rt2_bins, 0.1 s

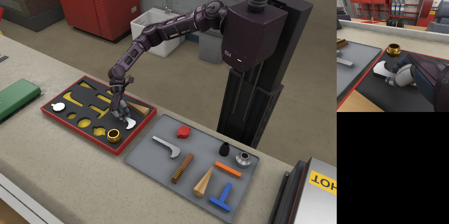R 560 -178 44, -18 57 -80, 95 31 2, 6, tips 14 26 105, 13 52 106, 6 37 56, -8 35 50, -18 34 45. Base. Camera 861 504 849, -42 -54 -73, -78 62 0

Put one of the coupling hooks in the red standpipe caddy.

0 128 128 130 128 128 128 241 128 126 128 128 131 128 128 128 128 128 128 128 128 128 128 128 128 128
